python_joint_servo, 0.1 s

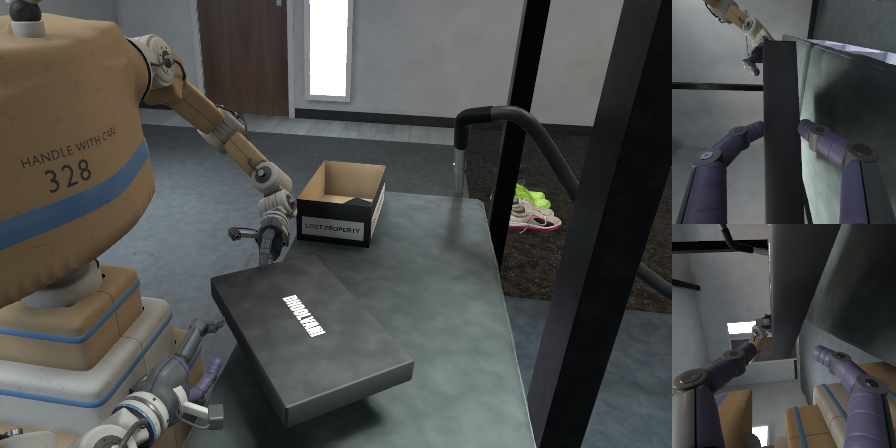R joints 52 57 -103 106 12 31 -132, 314 -97 240, 15 98 -10, -10 -9 -99, 54, tips 0 -35 146, 0 35 146. L joints 19 53 -49 103 -25 34 33, 319 116 233, 16 -98 -11, -11 9 -99, 28, tips 0 21 145, 0 -24 146. Torso joints 290. Camera 574 -642 719, -15 89 -44, 99 17 2
right.servo_j([0.912, 0.999, -1.795, 1.858, 0.218, 0.538, -2.304])
right.gripper.move(0.054)
right.move_thumb(0.000, -0.035, 0.146)
right.move_index(0.000, 0.035, 0.146)
left.servo_j([0.326, 0.932, -0.853, 1.796, -0.445, 0.585, 0.582])
left.gripper.move(0.028)
left.move_thumb(0.000, 0.021, 0.145)
left.move_index(0.000, -0.024, 0.146)
torso.move(0.290)

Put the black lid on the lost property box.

right.servo_j([0.912, 0.997, -1.795, 1.856, 0.217, 0.540, -2.303])
right.move_thumb(0.000, -0.036, 0.146)
right.move_index(0.000, 0.036, 0.146)
left.servo_j([0.303, 0.937, -0.842, 1.805, -0.424, 0.582, 0.585])
left.gripper.move(0.013)
left.move_thumb(0.000, 0.000, 0.136)
left.move_index(0.000, 0.009, 0.132)
